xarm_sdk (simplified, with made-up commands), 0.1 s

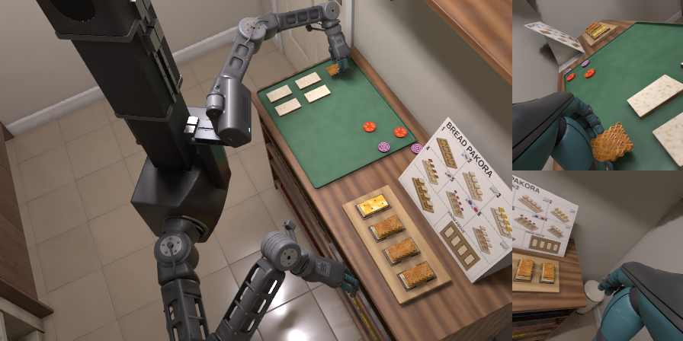R 451 -251 1134, 0 0 -100, 100 0 0, 96, tips 15 -12 123, 21 106 124, 4 106 125, -13 107 122. L 344 728 853, 0 0 -100, -60 80 0, 39, tips 15 -19 124, 23 -72 125, 7 -73 125, -10 -41 60. Base. Camera 541 -692 2404, -23 49 -84, 97 21 -14
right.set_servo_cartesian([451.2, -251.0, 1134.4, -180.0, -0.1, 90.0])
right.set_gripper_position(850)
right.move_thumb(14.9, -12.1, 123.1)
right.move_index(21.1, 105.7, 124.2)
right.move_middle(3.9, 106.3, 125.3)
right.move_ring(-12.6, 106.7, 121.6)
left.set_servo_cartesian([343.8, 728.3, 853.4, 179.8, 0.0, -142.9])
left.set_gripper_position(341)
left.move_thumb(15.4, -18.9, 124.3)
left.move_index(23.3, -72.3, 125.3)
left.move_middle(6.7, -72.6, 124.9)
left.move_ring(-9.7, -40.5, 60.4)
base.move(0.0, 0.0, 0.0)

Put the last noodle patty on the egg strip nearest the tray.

right.set_servo_cartesian([451.3, -251.5, 1134.4, -180.0, 0.0, 90.0])
left.set_servo_cartesian([361.7, 674.8, 869.4, 180.0, 0.0, -142.9])
left.set_gripper_position(211)
left.move_thumb(16.4, -28.9, 122.3)
left.move_index(23.4, -67.3, 124.3)
left.move_middle(5.7, -67.6, 124.0)
left.move_ring(-9.7, -40.5, 58.3)
